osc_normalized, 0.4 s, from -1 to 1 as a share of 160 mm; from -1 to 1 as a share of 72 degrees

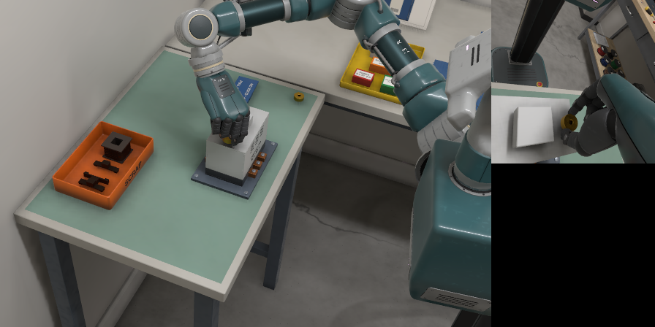R 470 -169 124, 1 -1 -100, -76 65 -1, 10, tips 13 28 124, 15 62 124, 7 44 66, -10 41 58, -21 40 53. Base. Camera 294 740 977, 11 -70 -71, -97 -22 7

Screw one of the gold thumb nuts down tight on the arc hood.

[0.010, 0.004, 0.000, -0.001, 0.001, -0.651, 1.00, 0.000, 0.000, 0.000, 0.001, -0.007, -0.002, 0.000, 0.000, -0.015, -0.003, 0.005, -0.006, -0.003, 0.008, -0.012, 0.000, 0.000, 0.000]
